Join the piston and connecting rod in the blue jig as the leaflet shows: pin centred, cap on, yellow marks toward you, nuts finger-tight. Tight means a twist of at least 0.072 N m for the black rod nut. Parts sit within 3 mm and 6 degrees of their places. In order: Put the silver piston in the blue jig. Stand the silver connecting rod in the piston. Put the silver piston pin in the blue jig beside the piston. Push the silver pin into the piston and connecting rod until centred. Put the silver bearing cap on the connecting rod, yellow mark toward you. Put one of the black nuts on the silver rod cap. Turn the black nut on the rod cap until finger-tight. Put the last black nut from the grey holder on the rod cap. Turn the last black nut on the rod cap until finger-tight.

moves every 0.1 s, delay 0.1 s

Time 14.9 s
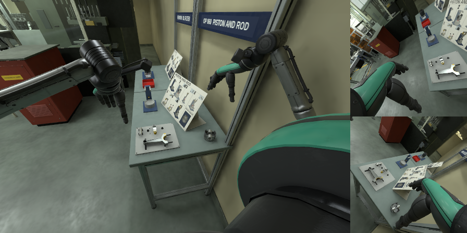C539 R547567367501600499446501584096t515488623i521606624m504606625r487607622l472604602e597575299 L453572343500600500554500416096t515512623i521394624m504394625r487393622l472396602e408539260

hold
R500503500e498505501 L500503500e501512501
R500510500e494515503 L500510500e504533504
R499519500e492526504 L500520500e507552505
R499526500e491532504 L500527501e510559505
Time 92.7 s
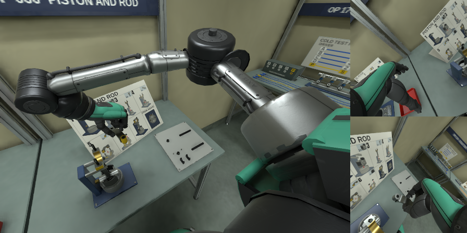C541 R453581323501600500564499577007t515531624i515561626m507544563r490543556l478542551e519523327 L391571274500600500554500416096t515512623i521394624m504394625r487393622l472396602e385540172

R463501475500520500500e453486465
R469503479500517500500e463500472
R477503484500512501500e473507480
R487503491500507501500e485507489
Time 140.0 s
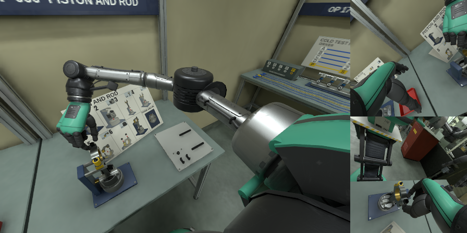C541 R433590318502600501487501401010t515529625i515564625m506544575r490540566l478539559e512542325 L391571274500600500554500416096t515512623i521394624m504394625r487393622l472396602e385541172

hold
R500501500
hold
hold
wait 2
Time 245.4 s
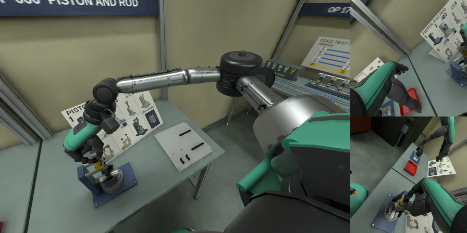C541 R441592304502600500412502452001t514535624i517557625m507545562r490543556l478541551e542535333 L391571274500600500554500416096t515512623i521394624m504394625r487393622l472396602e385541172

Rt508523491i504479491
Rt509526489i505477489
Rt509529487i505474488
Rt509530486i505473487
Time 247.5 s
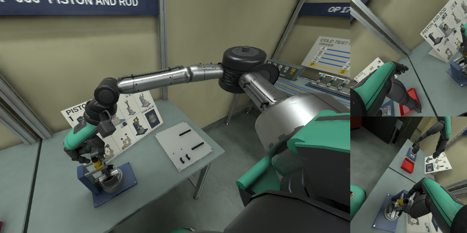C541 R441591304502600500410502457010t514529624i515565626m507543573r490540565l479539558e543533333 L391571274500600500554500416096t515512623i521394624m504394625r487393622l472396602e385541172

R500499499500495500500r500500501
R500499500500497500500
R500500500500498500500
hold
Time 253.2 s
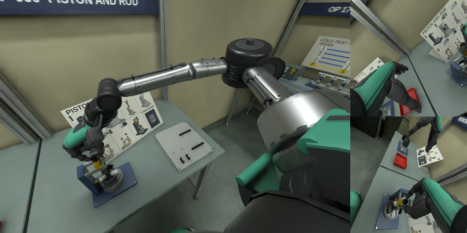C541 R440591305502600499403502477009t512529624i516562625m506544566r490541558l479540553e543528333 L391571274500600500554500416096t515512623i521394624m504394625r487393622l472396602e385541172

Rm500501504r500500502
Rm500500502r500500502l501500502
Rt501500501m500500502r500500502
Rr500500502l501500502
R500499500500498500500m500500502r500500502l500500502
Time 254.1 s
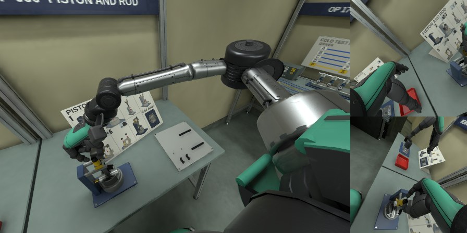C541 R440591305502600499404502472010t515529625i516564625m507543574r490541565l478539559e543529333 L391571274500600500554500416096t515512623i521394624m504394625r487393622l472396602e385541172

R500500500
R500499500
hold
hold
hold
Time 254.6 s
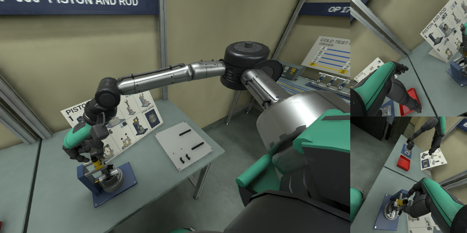C541 R440591304502600499405502469010t515529625i516564625m507543574r490540566l478539559e543530333 L391571274500600500554500416096t515512623i521394624m504394625r487393622l472396602e385541172

R500489500t500494500i499506500
R502478501t500489500i499511500
R513476507497503500500t500484500i499516500e516492498
R526484514492506499500t500483500i500517500e533499499
R540494522488509499500t500482500i500518500e547507498
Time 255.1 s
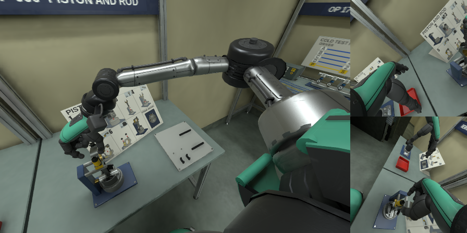C541 R442584305502600498405501470025t515519625i515575625m507543574r490540566l478539559e546528333 L391571274500600500554500416096t515512623i521394624m504394625r487393622l472396602e386541172

R547501527485511499500t500486500i500514500e554514494
R548511529484512498500e552518491
R545519529484512498500e548519488
R540530528484512498500
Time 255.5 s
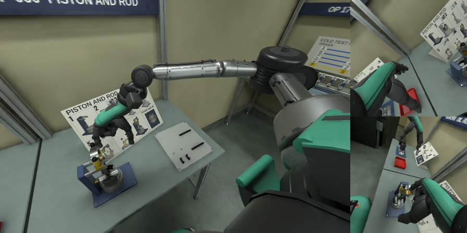C541 R459584314501598479401498484053t515501625i515594625m507543574r490540566l478539559e565533330 L391571274500600500554500416096t515512623i521394624m504394625r487393622l472396602e385541171

R536536528484512498500
R534541528484512498500
R532540527484511498500
R527534523487510499500
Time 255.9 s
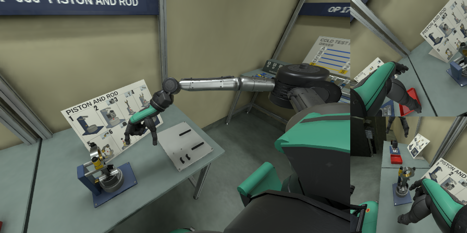C541 R474597324498591458400499502055t515500625i515594625m507543574r490540566l478539559e579541325 L391571274500600500554500416096t515512623i521394624m504394625r487393622l472396602e385541172

R520525517491507499500
R512515510495504499500
R505507504497502499500
R502502501
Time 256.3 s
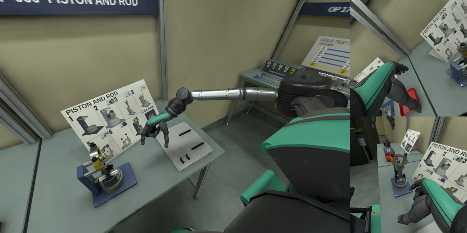C541 R483608331494584446401501512055t515500625i515594625m507543574r490540566l478539559e583545323 L391571274500600500554500416096t515512623i521394624m504394625r487393622l472396602e385541172

hold
R500500500
hold
hold
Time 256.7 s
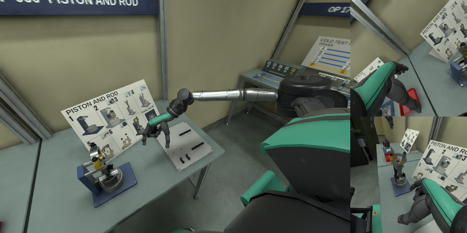C541 R483609331494583445401502513055t515500625i515594625m507543574r490540566l478539559e583546323 L391571274500600500554500416096t515512623i521394624m504394625r487393622l472396602e385541172

hold
hold
hold
hold
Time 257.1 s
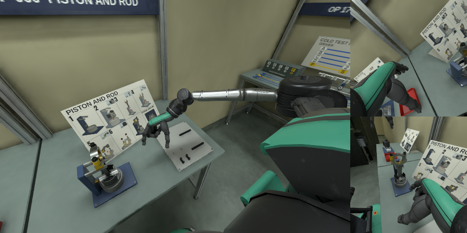C541 R483609331494583445401502513055t515500625i515594625m507543574r490540566l478539559e583546323 L391571274500600500554500416096t515512623i521394624m504394625r487393622l472396602e385541172

hold
hold
hold
hold
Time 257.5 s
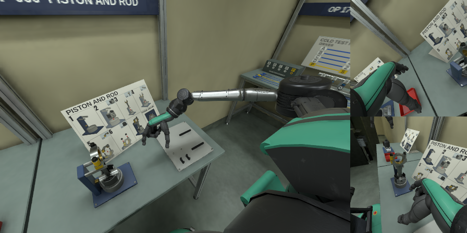C541 R483609331494583445401502513055t515500625i515594625m507543574r490540566l478539559e583546323 L391571274500600500554500416096t515512623i521394624m504394625r487393622l472396602e385541172

done
